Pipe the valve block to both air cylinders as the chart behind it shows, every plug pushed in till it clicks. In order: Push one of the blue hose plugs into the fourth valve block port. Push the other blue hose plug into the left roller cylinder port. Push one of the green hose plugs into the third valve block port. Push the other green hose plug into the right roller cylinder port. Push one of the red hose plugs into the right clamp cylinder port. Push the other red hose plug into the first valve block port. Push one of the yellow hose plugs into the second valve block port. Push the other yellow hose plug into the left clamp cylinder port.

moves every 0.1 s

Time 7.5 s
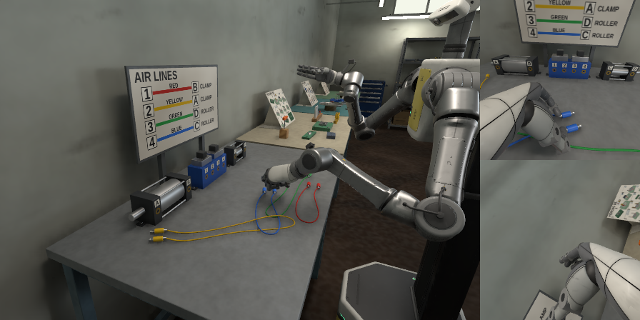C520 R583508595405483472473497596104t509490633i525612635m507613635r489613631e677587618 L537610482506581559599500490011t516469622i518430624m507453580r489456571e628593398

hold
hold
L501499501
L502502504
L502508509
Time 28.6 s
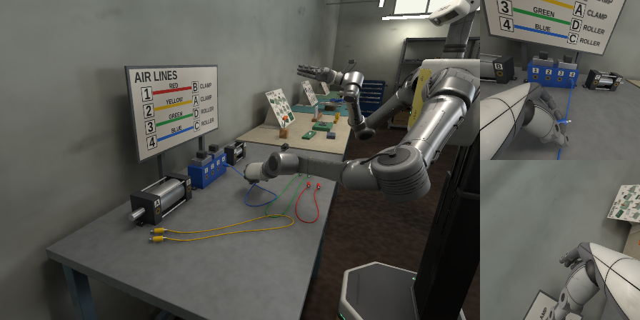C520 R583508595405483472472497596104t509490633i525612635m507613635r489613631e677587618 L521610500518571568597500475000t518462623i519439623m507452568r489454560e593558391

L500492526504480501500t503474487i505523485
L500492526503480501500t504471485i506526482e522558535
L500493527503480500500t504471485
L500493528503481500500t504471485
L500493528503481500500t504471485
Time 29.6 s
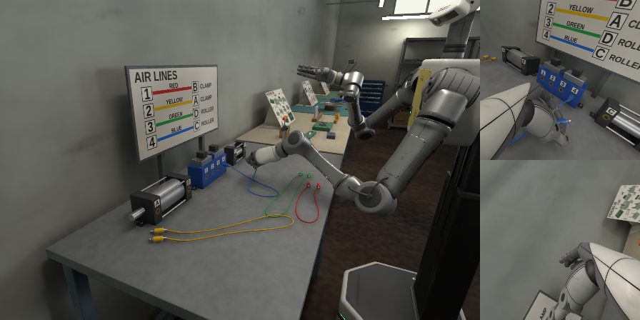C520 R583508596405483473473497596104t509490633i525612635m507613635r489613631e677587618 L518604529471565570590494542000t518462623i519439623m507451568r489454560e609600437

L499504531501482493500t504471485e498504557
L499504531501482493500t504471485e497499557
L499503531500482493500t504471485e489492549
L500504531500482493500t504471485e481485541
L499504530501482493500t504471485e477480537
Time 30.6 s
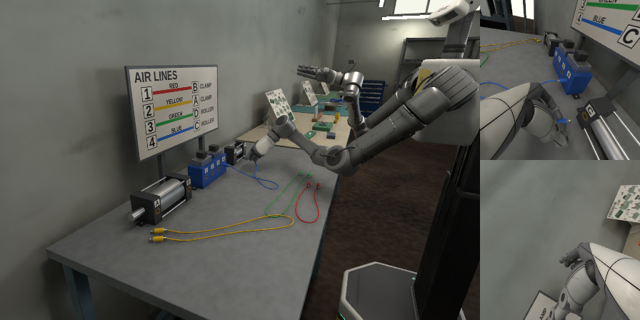C520 R583508596405483473473497596104t509490633i525612635m507613635r489613631e677587618 L511610559448572547545476586000t518462623i519439624m507451568r489454560e598586486

L487506507500493499500t504471485
Lt504471485
Lt503473486i505524483
Lt503478489i504520487m500499499r500499499
Lt502483493i503515492m500499498
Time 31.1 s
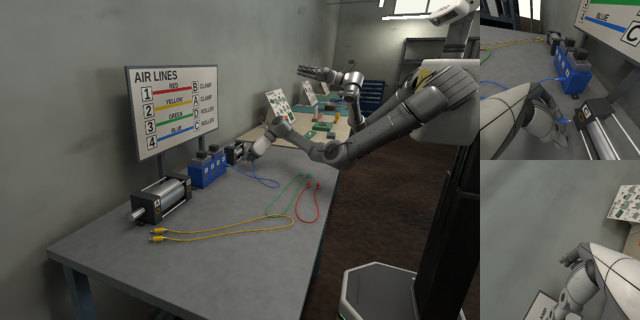C520 R583508596405483472473497596104t509490633i525612635m507613635r489613631e677587618 L509611560447572544541476588001t518462623i520439624m507451567r489453559e597582491

Lt502486494i502512493m500500499
L500500499t502487494
L499500498t502487494m500500501r500500501
hold
hold
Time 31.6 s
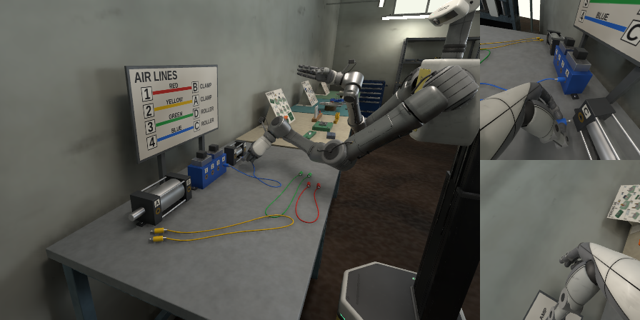C520 R583508596405483472473497596104t509490633i525612635m507613635r489613631e677587618 L508611560447572544541476588001t518462622i519438624m507451567r489453560e597582491

hold
L497499499500499500500
L493499500
L491499501500499499500
L491498502500498499500
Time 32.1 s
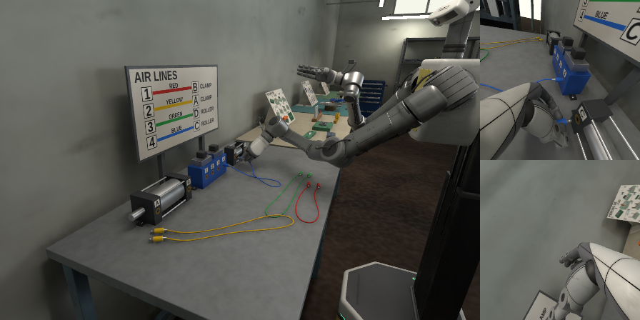C520 R583508596405483472473497596104t509490633i525612635m507613635r489613631e677587618 L505611561447572543539476589001t518462622i519438624m507451567r489453560e596580493

L492498502
L493498501
L495499500
L497499500
L498498501
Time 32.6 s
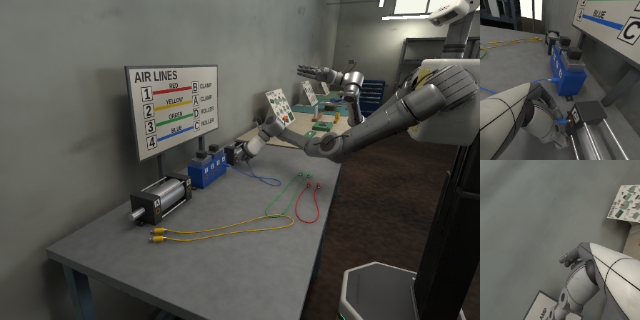C520 R583508596405483472473497596104t509490633i525612635m507613635r489613631e677587618 L502611562446573543538476589001t518462622i519439623m507451567r489453560e594576496

L497499501
L497499500t503483494i503515492m500501501r500501500
L497499500t503480492i503518490
L496499501t503478490i502520487
L496499501t504475489i501523485
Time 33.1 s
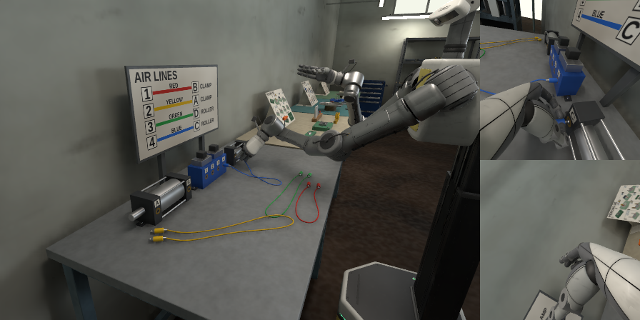C520 R584508596405483472473497596104t509490633i525612635m507613635r489613631e677587618 L501611563446573543538476589001t518462622i521438624m507452568r489454560e594575497

L496499501t504473487i502525483
L495499501t504471485i504526481
Lt505471485i506526482
Lt505471485
Lt505471485
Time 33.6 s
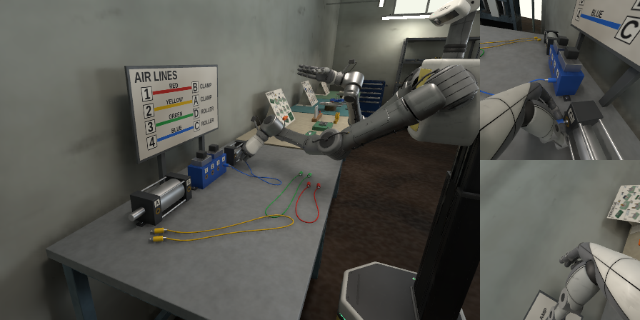C520 R584508596405483472473497596104t509490633i525612635m507613635r489613631e677587618 L500611563446573543538476589001t518462622i519439623m507452568r489454560e593574498

Lt505471485
Lt505471485
L497498500t505471485
L497497500t505471485
Lt505471485
L497498499t505471485
L499500499t505471485
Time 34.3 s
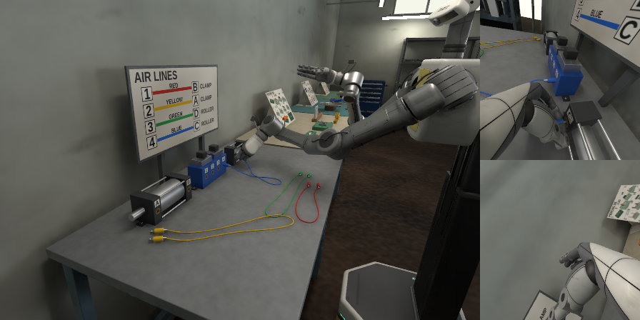C520 R583508596405483472473497596104t509490633i525612635m507613635r489613631e677587618 L500611563446573543538476589001t518462622i519439623m507452568r489454560e593574498

L499501499t505471485
L499501500t505471485
L499500501t505471485
L499500500t505471485
L498499499t505471485
Lt505471485
Lt505471485
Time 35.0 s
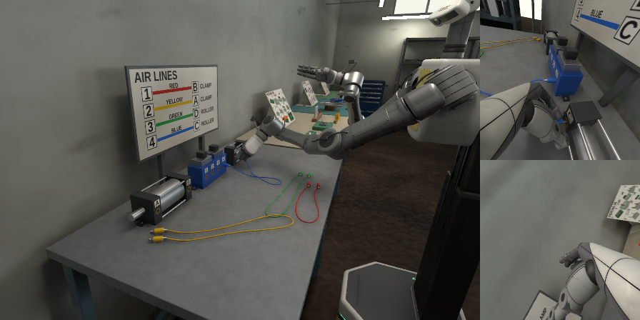C520 R584508596405483472473497596104t509490633i525612635m507613635r489613631e677587618 L500611563446573543538476589001t518462622i519439623m507452568r489454560e593574498

Lt505471485
Lt505471485
Lt503477490i504520488
L500499499t501492498i501507497
L501499498t500501500i500499500
hold
L502500498t500501500
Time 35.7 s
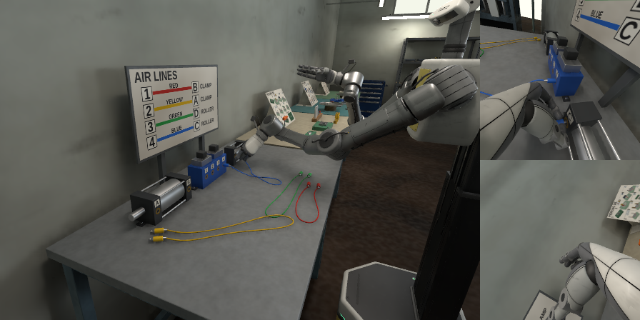C520 R583508596405483472473497596104t509490633i525612635m507613635r489613631e677587618 L500611563446573543538476589002t517463622i519438623m507452568r489454560e593574498

L507500497t500501500i500498500
L511501495t499503500i499496500
L515501492
L515500492
L510500495i500499500m500501504r500501503
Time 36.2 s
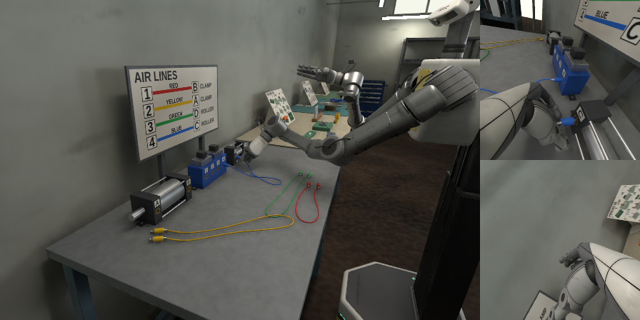C520 R583508596405483472472497596104t509490633i525612635m507613635r489613631e677587618 L505612561446573543538476589007t517466622i518434623m507452568r489454560e596580494

Lt500499500m500501507r500501506
L501500499i500499500m500502508r500501506
Lm500500507r500501506
Lm500500502r500501505
Lm500500502r500501504
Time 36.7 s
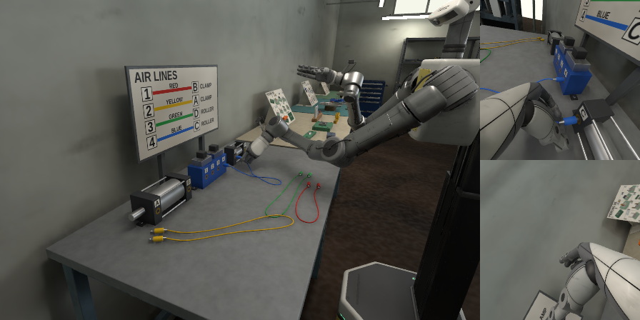C520 R583508596405483472473497596104t509490633i525612635m507613635r489613631e677587618 L506612561446573543538476589007t517466622i518433623m507453577r489456569e597580494

L501498498m500500502
Lr500501501
L501499498m500499502
hold
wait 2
Lt501496500i500503500
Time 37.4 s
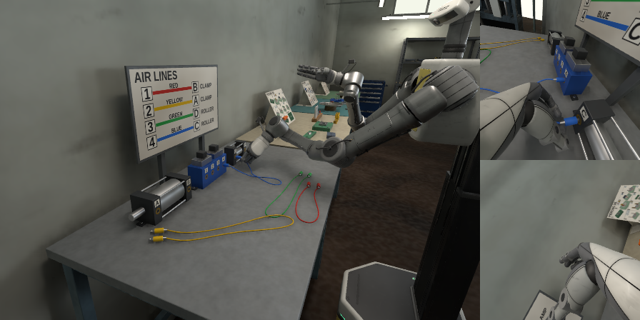C520 R583508596405483472473497596104t509490633i525612635m507613635r489613631e677587618 L506612560446573543538476589007t517466622i518433623m507453580r489457571e597580493

L500499499t501495500i500504500
Lt501495500i500504500
L500499500t501495500i501505500
Lt500499500i500505500
L499499499i501505500
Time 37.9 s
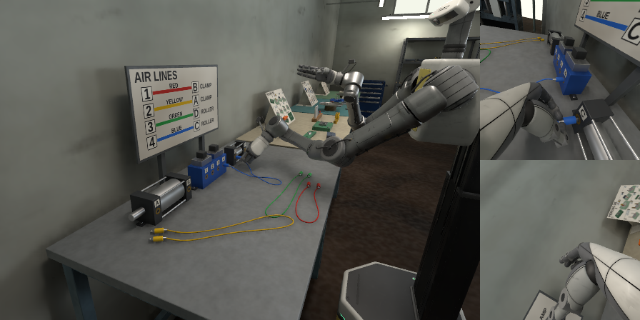C520 R583508596405483472473497596104t509490633i525612635m507613635r489613631e677587618 L506612561446573543538476589000t518461623i519438624m507453580r489457571e596580494

L497499500t500496499i500502499
L495499501t501489496i501507496m500500498r500499498
L494498502t502484494i502511493m500500496r500500497
L492498502t502483493i503514492r500500497
L491499503t502484494m500500497r500500497
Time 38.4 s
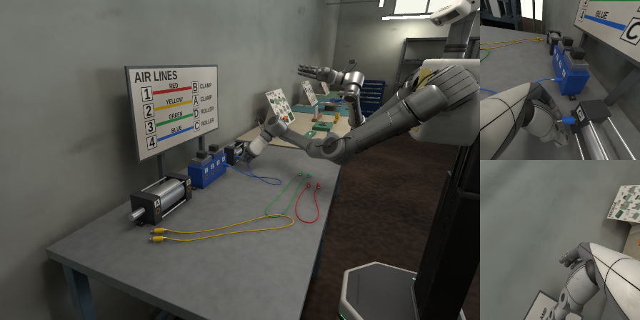C520 R584508596405483472473497596104t509490633i525612635m507613635r489613631e677587618 L505611561446573543538476589000t518460622i519438624m507453576r489457568e596578495

L491499503t502484494m500500497r500500497
Lt502484494m500500497r500500497
L493499502t502484494m500500497r500499497
L498500499t502484494m500500497r500499497e497499497
L503500497t502484494m500500497r500499497
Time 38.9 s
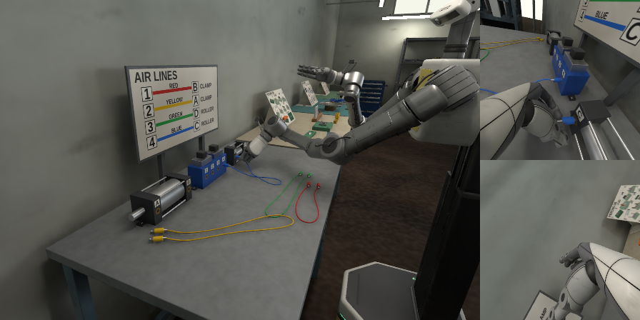C520 R583508596405483472473497596104t509490633i525612635m507613635r489613631e677587618 L505611561446572543538476589000t518460623i519438623m507453572r489455563e595578495

L504500497t502484494m500500497
Lt502484494m500500497r500499498
Lt502484493m500499498
Lt501488495i501510495m500499498r500499499
Lt501492497i501506497r500499499
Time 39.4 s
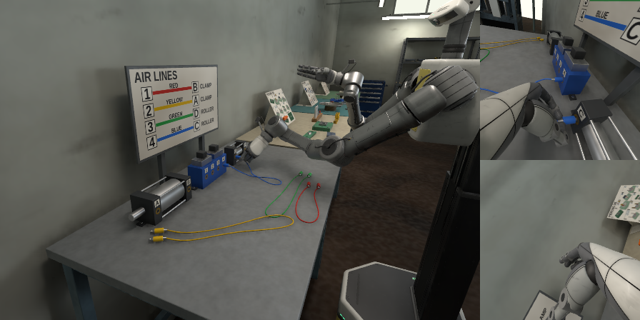C520 R583508596405483472473497596104t509490633i525612635m507613635r489613631e677587618 L505612561446573543539476589000t518460623i519438624m507452568r489454561e595579494

L499498500i501507497
L498497501t501492497i501506497
L495497503i501507497
L492498504t501490496i501509496
L491498504t501489496i502510496
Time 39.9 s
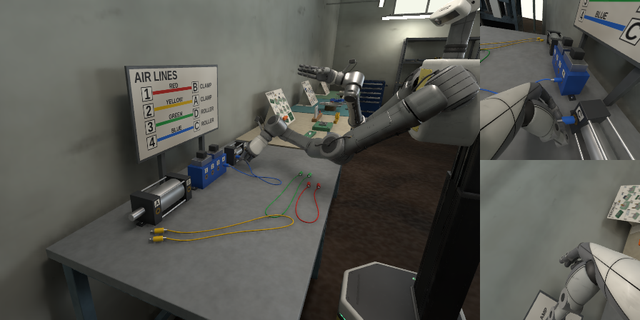C520 R584508595405483472472497596104t509490633i525612635m507613635r489613631e677587618 L505611562446573542538476589000t518460622i519438623m507451567r489454560e595578495

L490499504t501487495i502512495
L490499504t501486495i502513494
L491499504t502484494i503514493
L498499501t502484494
L504499498t502484494
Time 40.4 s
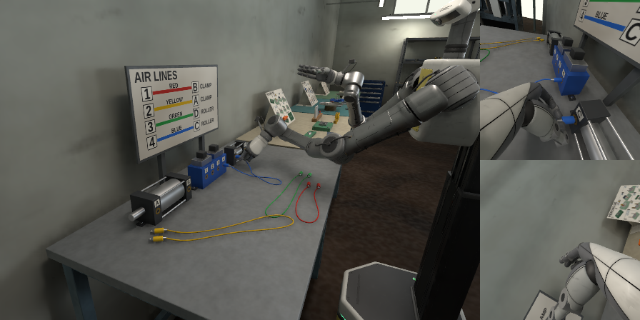C520 R583508596405483472473497596104t509490633i525612635m507613635r489613631e677587618 L505611562446573543538476589000t518459623i520437623m507452567r489454560e595578495

L504500497t501485494
Lt502485493i502515493
L502497499t502485493
Lt501489495i501511495
Lt501493497i500507497
